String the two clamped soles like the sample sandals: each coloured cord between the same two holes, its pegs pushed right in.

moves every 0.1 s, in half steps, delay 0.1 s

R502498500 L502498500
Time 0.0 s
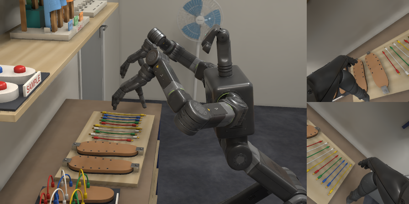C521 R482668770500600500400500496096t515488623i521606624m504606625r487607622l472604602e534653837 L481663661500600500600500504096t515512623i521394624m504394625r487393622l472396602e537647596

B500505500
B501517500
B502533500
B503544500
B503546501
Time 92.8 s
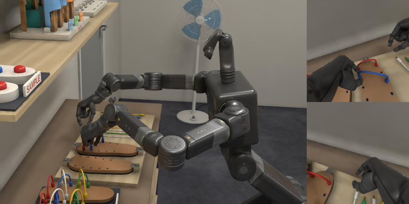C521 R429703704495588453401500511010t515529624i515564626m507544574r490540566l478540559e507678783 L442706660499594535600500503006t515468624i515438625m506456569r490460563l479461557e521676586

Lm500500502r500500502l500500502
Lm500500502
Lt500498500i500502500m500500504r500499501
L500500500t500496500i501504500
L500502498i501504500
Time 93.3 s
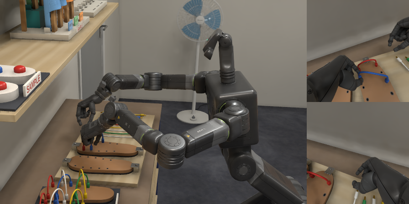C521 R429703704495588453401500511010t515529624i515564626m507544574r490540566l478540559e507678783 L442706660499594534600500503004t515467624i515439625m506457573r490460566l478461560e521674587

L500502498t500496500i501505500
Lt500497500i500504500
Lt500497500i500504500
Lt500497500i500505500
Lt500496500i501505500
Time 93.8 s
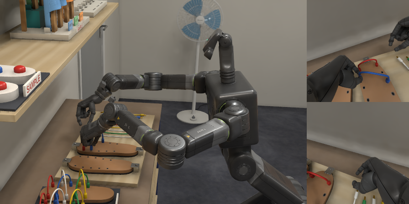C521 R429703704495588453401500511010t515529624i515564626m507544574r490540566l478540559e507678783 L442706660499594534600500503000t515463624i516445626m506456574r490460566l478461560e521675587

L502500500t500495500i501506499
L502508500t500493500
L502516500i500503499
L504522499t501489496i502511496m500500499l501500499
L503528496i502512496m500500497r500500498l501500498
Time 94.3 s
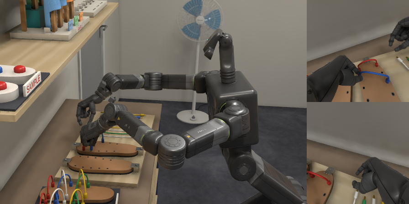C521 R429703704495588453401500511010t515529624i515564626m507544574r490540566l478540559e507678783 L442707660498594535600501503000t515461626i516445626m506456574r490460566l478461560e521675587

L500528498
L502526500m500500497r500500497l500500498
L504524499t500489497
L504524497
L507524495l500500499
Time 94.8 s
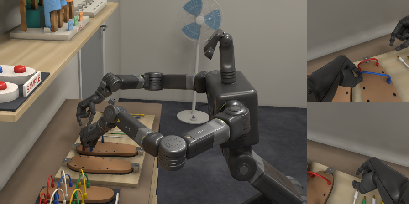C521 R429703704495588453401500511010t515529624i515564626m507544574r490540566l478540559e506678782 L441708660497594535600501503000t516463625i517447626m506456571r490460563l479461557e521676587

L511524495
L510524499
L510524501
L510524503
L506524503
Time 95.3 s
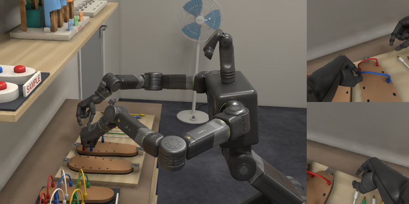C521 R429704704495588453401500511010t515529624i515564626m507544574r490540566l478540559e506678782 L441708660497594535600502504000t516462625i517447626m506456570r490460562l478461556e521676586

L504524503
L504522501
L504512501
L506502503
L506502503
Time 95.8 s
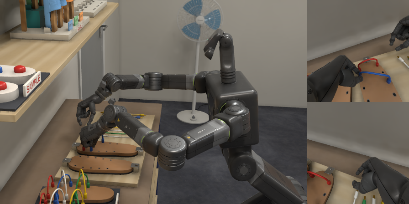C521 R429704704495588453401500511010t515529624i515564626m507544574r490540566l478540559e506678782 L441708660498594535600501503000t516463625i517447626m506456570r490460562l478461556e521676587

hold
hold
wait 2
Lt500494497i501506498m500500501r500500501l501500501
Lt499502499i499496500m500500502r500500502l500500502
Lt499507499i498490499m500500504
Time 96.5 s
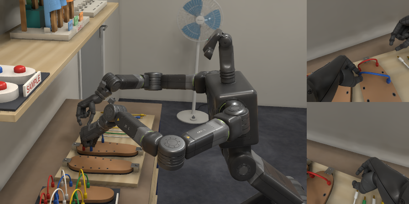C521 R429703704495588453401500511010t515529624i515564626m507544574r490540566l478540559e507678783 L441708660498594534600500504000t516463625i517447626m506456571r490460562l479461556e521676587

Lt499508499i498489499r500500502l500500502
Li498489499r500500502
Lt500503500i499495500
Li500499500
hold
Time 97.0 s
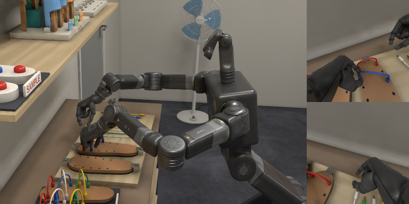C521 R429703704495588453401500511010t515529624i515564626m507544574r490540566l478540559e507678783 L441708660499594534600500503010t515471624i515435625m507456574r490460566l479461559e521676587

hold
R504496501505492505500 L503478496
R506492501511482510500 L503460490
R508490499516476514500 L515452482502502500500
R510490499518474517500 L528462470504506501500e524484469
R510490499520472517500 L547480454508508501500e547494450
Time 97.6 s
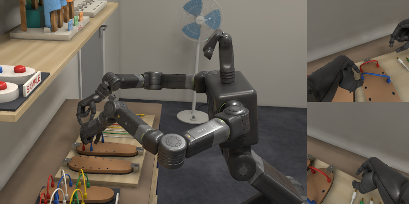C521 R429702704494591459400494501010t515529624i515564626m507544574r490540566l478540559e507677783 L442702658499594535600500503010t515471624i515435625m507456574r490460566l479461559e522674585

R510488499520470517500 L562498442510510499500
R508488499520472517500 L571510435512512500500
R508490501520472517500 L573514435512514500500
R510490499520472517500 L564512442512512500500
R510490501520470517500 L553508455510510499500
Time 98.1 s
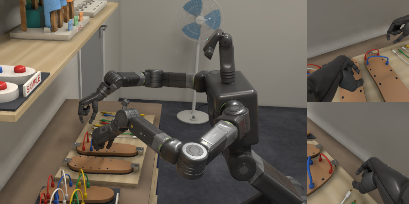C521 R431700704489596474405482473010t515529624i515564626m507544574r490540566l478540559e507675785 L458702643502590543600501494010t515471624i515435625m507456574r490460566l479461559e539675569

R510490501520470517500 L530506476
R510490503520472517500 L511500493
R510490501520472517500
R510492501518472517500
R510494501518470517500
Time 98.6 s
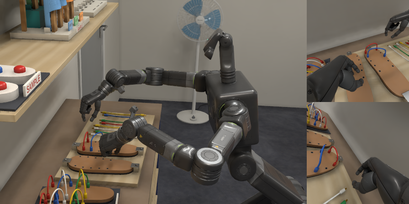C521 R433698705479597488419476446010t515529624i515564626m507544574r490540566l478540559e508672786 L464703637505588547599501489010t515471624i515435625m507456574r490460566l479461559e549675564

R512500504520470517500e503488508
R512506502520472517500
R512514502520472517500
R512518502518472517500
R512520504520472517500
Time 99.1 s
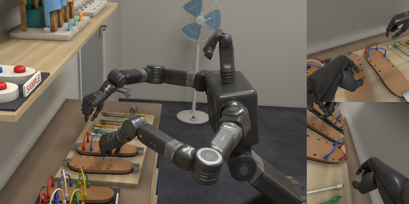C521 R435699705466594499440477423010t515529624i515564626m507544574r490540566l478540559e509671788 L464703637505588547599501489010t515471624i515435625m507456574r490460566l479461559e548675564

R512520504520472517500
R512520504520472517500
R514520504518470517500
R514520504518472517500
R512518504520472517500
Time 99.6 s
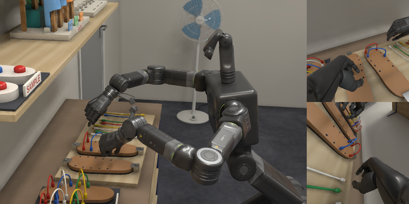C521 R437705706452588504466486407010t515529624i515564626m507544574r490540566l478540559e510672791 L464703637505588547599501489010t515471624i515435625m507456574r490460566l479461559e548675564

R512518504520472517500
R510518503516474514500
R510514503513480510500
R506506503509490505500
R504502501504496503500
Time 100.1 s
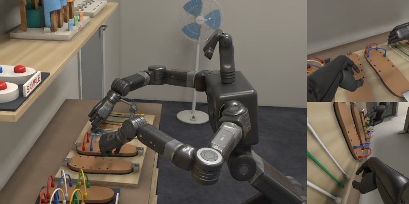C521 R439710706440580505489498401010t515529624i515564626m507544574r490540566l478540559e511673792 L464703637505588547599500489010t515471624i515435625m507456574r490460566l479461559e548675564

hold
hold
R502496502
hold
R502506502t500501500i500497499
R501526504500504500500t500508498i501490497m500500498r500500499l501500499
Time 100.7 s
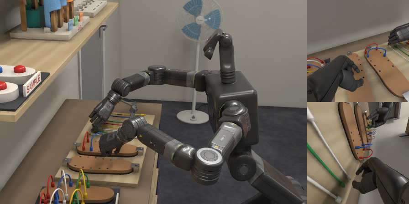C521 R439710706439579505491500400010t515529624i515564626m507544574r490540566l478540559e511673792 L464703637505588547599500489010t515471624i515435625m507456574r490460566l479461559e548675564

R503536504t500502500i500497500m499500500r500499500l500499500e502512500
R504530503500504502500t501508498i501492498m500500498r500500499l500500499
R502516502500502502500t501514495i502487495m500500497r500500497l500500497
Rt500498501i500504501m500500501r500500501l500500501
Rt500494502i499507502
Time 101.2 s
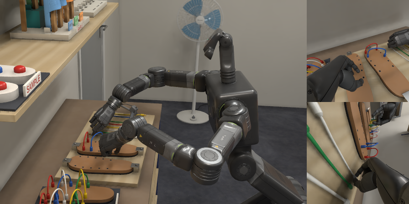C521 R439717707438578507488500401000t515537622i516556624m507544572r490540564l478539557e512676793 L464703637505588547599501489010t515471624i515435625m507456574r490460566l479461559e548675564

Rt500493502i499508502m500500502r500500502l500500502
Rt500496501
Rt500499500l501500500
Rt500504500i500499500
Rt500506500i500496500
hold
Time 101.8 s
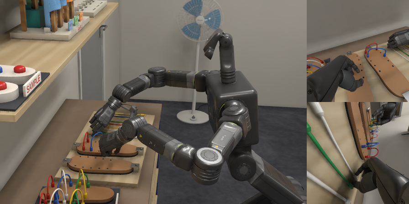C521 R439717707439579507488500401007t515531624i516562625m507544574r490540566l479539559e512676793 L464703637505588547599500489010t515471624i515435625m507456574r490460566l479461559e548675564

Rt500505500i500495500
Rt501500500i501494500
Rt501503499i501496499
Rt501507497i501492497m500500498r500501498l500500499
Rt501512496i502489495m500500497r500500497l500500497
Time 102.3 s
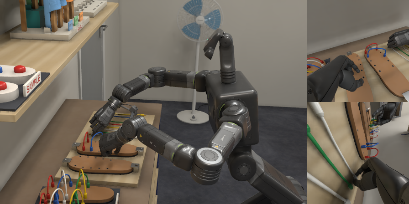C521 R439717707439579507488500401001t515535625i516559626m507544574r490540566l479539559e512676792 L464703637505588547599501489010t515471624i515435625m507456574r490460566l479461559e548675564

Rt501510497i502490496m500500497l501500497
Rt501508498i502492497m500500497r500500497
Rt501504499i501495499m500500497r500500497l501501498
Rt501505499i501494498m500500497l500500498
Rt501506498i501492497m500500497r500500497l500500498
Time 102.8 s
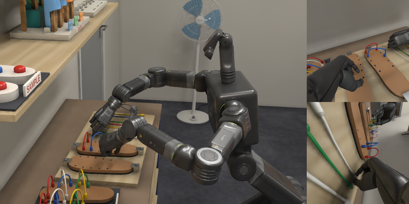C521 R439717707439579507488500401000t515537624i516559625m507544570r490540562l479539556e512676793 L464703637505588547599500489010t515471624i515435625m507456574r490460566l479461559e548675564

Rt501507498i501491497m500500497l500500498
R500498502t501509497i501490497m500500497r500501497l500501498
R485496504500500498500t501505498i501494498m500500497
R467492506t501505499m500500499r500501499l500501499
R447492505499500496500t501504499i501495499r499501500l500501500
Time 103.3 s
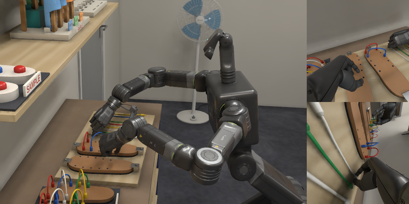C521 R438717707439579507488500401000t515537624i516558625m507544565r490541558l479540553e511676792 L464703637505588547599501489010t515471624i515435625m507456574r490460566l479461559e548675564

R437492506499500496500m500500501l500500501
R432494507499500496500m500500502r500501501
R432496507499500496500t501506498i501494498m500500501
R441502506499500496500t500505498
R451508505500500498500t501506498
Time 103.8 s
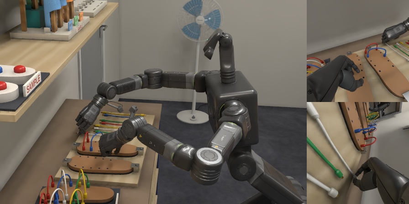C521 R422716708443582506488500401000t515536624i516558626m507544566r490542559l478541553e506675783 L464703637505588547599500489010t515471624i515435625m507456574r490460566l479461559e548675564

R465514505t501508498i501493498m500500499r500500499l500501499
R479516505500500500500t500505499i500496499
R491510505l501500500
Ri500495498m500500501r500500501
Rt501504499
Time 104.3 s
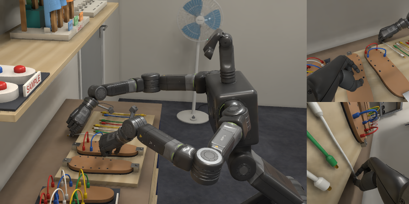C521 R413720709444583506489500401000t515536624i516559626m507544565r490542558l478541553e504678775 L464703637505588547599501489010t515471624i515435625m507456574r490460566l479461559e548675564

hold
hold
hold
hold
R502496502
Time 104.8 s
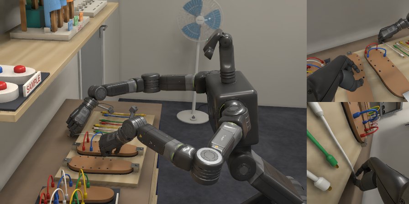C521 R413720710444583506488500401000t515536624i516558625m507544566r490542559l479541553e504678775 L464703637505588547599500489010t515471624i515435625m507456574r490460566l479461559e548675564

hold
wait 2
R502498502t500502499i500498499
Rt499500500i500499500
Rt500499500i500501500
Rt500498500i500502500
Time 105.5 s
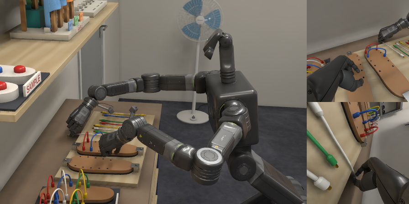C521 R413720710444583506489500401001t515535624i516559625m507544566r490542559l479541553e504678775 L464703637505588547599500489010t515471624i515435625m507456574r490460566l479461559e548675564

Rt501498500i500503500
Rt500498500
Rt500497500m500500502r500500502l500500502
Rr500498503
R502500502501500504500r500498504
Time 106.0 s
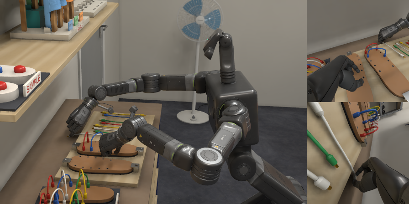C521 R413720710444583506488500401006t515532624i516562625m507544567r490542560l479541554e504678775 L464703637505588547599500489010t515471624i515435625m507456574r490460566l479461559e548675564

R504504503502500512500m499500502r500498503l500500502
R506508501502500518500r500500502e507504521
R508508501501500520500m500500502r500500502e509504523
R506506501500500516500m500500502l500500502e506504517
Rm500500502r500500502
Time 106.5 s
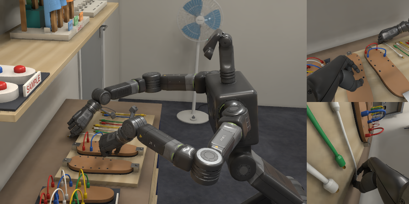C521 R413721710434575508488500401007t515531624i516562625m506544570r491540564l479541557e505678779 L464703637505588547599500489010t515471624i515435625m507456574r490460566l479461559e548675564

Rm500500502
Rm500500502l500499502
Rm500500502
Rm500500502
hold
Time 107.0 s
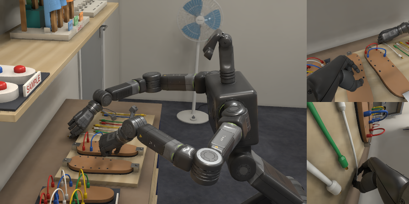C521 R413722710433574508488500401007t515531624i516562625m506544573r491540566l478540560e505679780 L464703637505588547599501489010t515471624i515435625m507456574r490460566l479461559e548675564

Rt500499500i500501500
R501488504500496500500t500498500i500502500
R501474508500490500500i499502500
R496468516502484498500
R491470521503476496500
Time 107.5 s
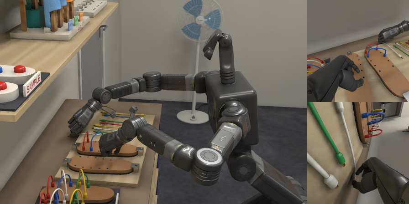C521 R413719710433574505493500400009t515530624i515564625m506544574r491540566l478540560e506678781 L464703637505588547599500489010t515471624i515435625m507456574r490460566l479461559e548675564

R489476525501470494500
R488482527501466494500
R488484529501464494500
R488484527501466494500
R491484523501470496500
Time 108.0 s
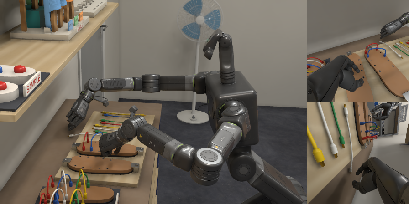C521 R410714716438577487521500402010t515529624i515564625m506544574r491540566l478540560e504679775 L464703637505588547599500489010t515471624i515435625m507456574r490460566l479461559e548676564

R491488519501476496500
R492490515503482496500
R498494512502486498500
R503498508500492500500e492466424
R505500507500496500500e496476441
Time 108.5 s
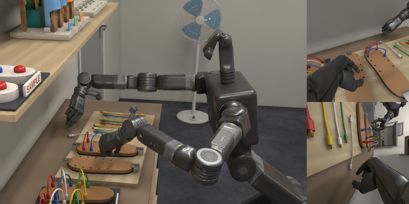C521 R408712720444579476539500408010t515529624i515564625m506544574r491540566l478540560e499672758 L464703637505588547599500489010t515471624i515435625m507456574r490460566l479461559e548675564

hold
hold
hold
hold
hold
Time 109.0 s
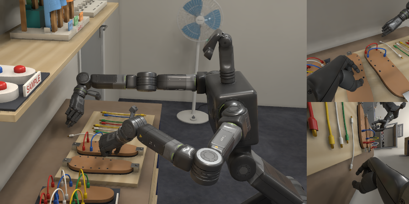C521 R408712720444579475540500408010t515529624i515564625m506544574r491540566l478540560e498668751 L464703637505588547599500489010t515471624i515435625m507456574r490460566l479461559e548675564

R502500500500506500500t500502500i500499500e504522547
R506502497500510502500t500504499i500496499m500500499r500501499l501500499e510540590
R514506498500512502500t500501500i500499500m500499500r500501500l501499500
R513500494500512502500
R512502487499520504500m500500501
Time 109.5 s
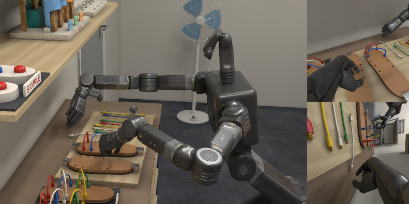C521 R409713719442579480534501406006t515532624i515562625m507543574r491540566l479539560e500674765 L464703637505588547599501489010t515471624i515435625m507456574r490460566l479461559e548675564

R515504480499530506500
R519508478497536506500
R519506476497536506500
R517506476499536506500
R515506476499536506500
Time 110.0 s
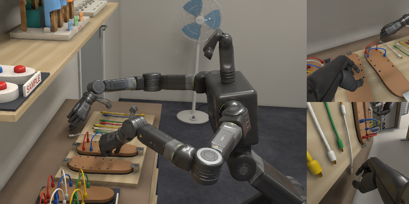C521 R412715714435576497506501400008t515531624i515563625m507544575r491541566l479539560e505678779 L464703637505588547599500489010t515471624i515435625m507456574r490460566l479461559e548675564

R515508480497532506500
R515512482497526504500
R510516489498518502500
R505518495498510502500
R502520500
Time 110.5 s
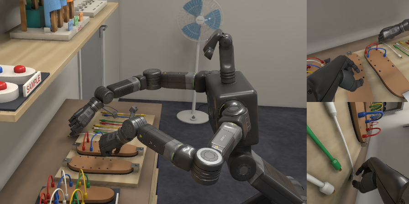C521 R414719710433573512483500401008t515531624i515563625m507544575r491541566l479539560e505675781 L464703637505588547599500489010t515471624i515435625m507456574r490460566l479461559e548675564

R502516502
R502510502
hold
hold
Rt500504500i500496500
Rt500505500i500495500
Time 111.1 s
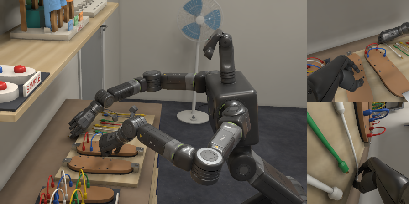C521 R414722710433573512482500402008t515531624i515563625m507544575r491541566l479539560e506677781 L464703637505588547599501489010t515471624i515435625m507456574r490460566l479461559e548675564

Ri501495500
Rt500504500i501494500
Rt500501500i500496500
Rt501505498i501493497m500500499r499500499l500500499
Rt501511496i502488495m500500497r499500497l500500498
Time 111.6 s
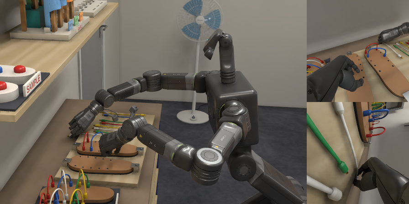C521 R414722710433573512482500402002t515535625i516559627m507544575r491541566l479539560e506677781 L464703637505588547599501489010t515471624i515435625m507456574r490460566l479461559e548675564

R502500502t501513496i502487495l501500497
Rt501507498i501493498m500500497r500500497
Rt501507498i501492498m500500497r500500497l501500497
Rt501509497i501490497m500500497
Rt501511497i502489496m500500497r500500497l500500497
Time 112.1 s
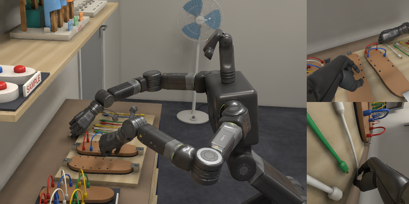C521 R414722710433573512482500402000t515536624i516558626m507544570r490540562l479539556e506677781 L464703637505588547599501489010t515471624i515435625m507456574r490460566l479461559e548675564

Rt501512496i502487495m500500497r500501497
Rt502514495i503486494m500500497l500500498
R504494503498502498500t502515495i503485494m500500497r500501497l500501498
R508480503495508495500m500500497
R512462502489512492500t502512496i502487495m500500497r500501498
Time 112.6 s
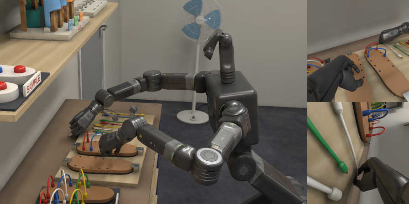C521 R415721710434574512481499402000t515536624i517558625m507544566r490541558l479539553e506677781 L464703637505588547599500489010t515471624i515435625m507456574r490460566l479461559e548675564

R514448500485516490500t501508497i500492497l500501499
R516442500482520487500t501505498i500494498m500501499r500501499
R516436498480524487500l500501500
R518438498478524487500r500501500
R521442497478524485500m500500501
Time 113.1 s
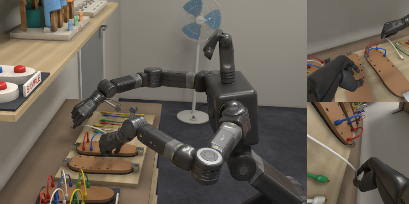C521 R418708709444582511464487408001t515535624i516558625m507545563r490542556l478541551e506673783 L464703637505588547599501489010t515471624i515435625m507456574r490460566l479461559e548675564

R521450497478524485500
R521458493478526485500
R521466493478526485500
R522472489478524485500
R522476489478524485500
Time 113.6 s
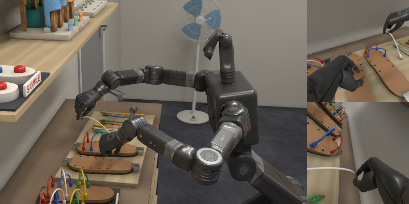C521 R424698707457590504442476422001t515535624i516558625m507545564r490543557l478541552e507670785 L464703637505588547599500489010t515471624i515435625m507456574r490460566l479461559e548675564

R522476489478524485500
R524476489478524485500
R524474489478524487500
R522476489478524485500
R521476491478524485500
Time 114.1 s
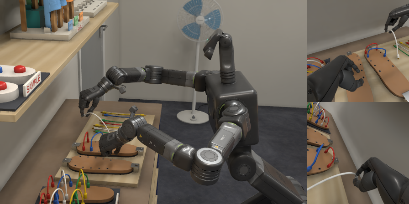C521 R430692703469595493423470443001t515535624i516558625m507545564r490543557l478541552e507670785 L464703637505588547599500489010t515471624i515435625m507456574r490460566l479461559e548675564

R522480489478524485500
R518482488478526485500e497496494
R516486484478526485500e495498491
R515488482478524485500e494502487
R513494480478524485500e494506485
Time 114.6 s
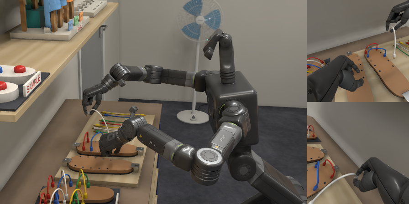C521 R434688699479596480409473468001t515535624i516558625m507545564r490543557l478541552e506669783 L464703637505588547599500489010t515471624i515435625m507456574r490460566l479461559e548675564

R511494477476524485500
R509498477478524485500
R509500477478524485500
R509500475478524487500
R509498477478526487500
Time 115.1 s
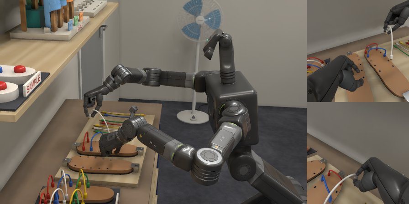C521 R437688692485592464402482494001t515535624i516558625m507545564r490543557l478541552e504671779 L464703637505588547599500489010t515471624i515435625m507456574r490460566l479461559e548675564

R511498477478524485500
R511502477478524485500
R513510478480522487500
R517520482483520490500
R520534487487514490500
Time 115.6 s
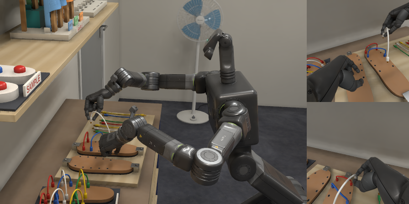C521 R439689685486585449402495518001t515535624i516558625m507545564r490543557l478541552e503675774 L464703637505588547599500489010t515471624i515435625m507456574r490460566l479461559e548675564

R521546491489510492500e504528501
R521552495493506495500
R518554498
R514552498
R508542501500500500500
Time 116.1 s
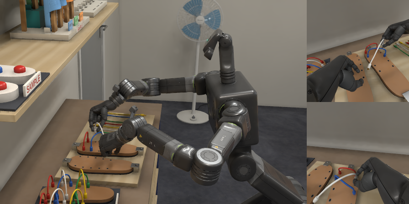C521 R444702682487582445403501524001t515535624i516558625m507545564r490543557l478541552e504683774 L464703637505588547599500489010t515471624i515435625m507456574r490460566l479461559e548675564

R504526503
R502510502
hold
hold
R500498498
